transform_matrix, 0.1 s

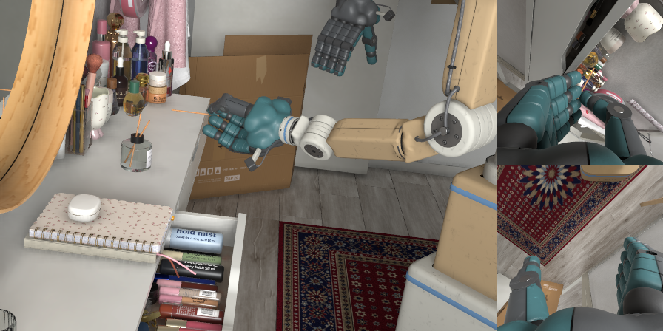R 661 -243 93, 0 0 -100, 0 100 0, 156, tips 0 -96 181, 43 93 184, 14 93 184, -14 93 184, -43 93 184. L 578 296 44, 97 21 -9, -7 66 75, 0, tips 0 12 180, 43 -8 183, 14 -8 183, -14 -8 183, -43 -8 183. Camera -623 1373 605, 66 -65 -39, -67 -74 11
right matrix: -1.000 0.000 -0.003 0.661 0.000 1.000 -0.002 -0.243 0.003 -0.002 -1.000 0.093; gripper: 0.156; thumb: 0.000 -0.096 0.181; index: 0.043 0.093 0.184; middle: 0.014 0.093 0.184; ring: -0.014 0.093 0.184; little: -0.043 0.093 0.184
left matrix: -0.218 -0.071 0.973 0.578 0.725 0.656 0.210 0.296 -0.654 0.751 -0.092 0.044; gripper: 0.000; thumb: 0.000 0.012 0.180; index: 0.043 -0.008 0.183; middle: 0.014 -0.008 0.183; ring: -0.014 -0.008 0.183; little: -0.043 -0.008 0.183

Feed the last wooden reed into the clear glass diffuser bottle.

right matrix: -1.000 0.000 -0.001 0.661 0.000 1.000 -0.002 -0.243 0.001 -0.002 -1.000 0.093
left matrix: -0.236 -0.064 0.970 0.578 0.714 0.665 0.218 0.298 -0.659 0.744 -0.111 0.049; thumb: 0.000 0.010 0.178; index: 0.043 -0.007 0.183; middle: 0.014 -0.006 0.183; ring: -0.014 -0.007 0.183; little: -0.043 -0.007 0.183
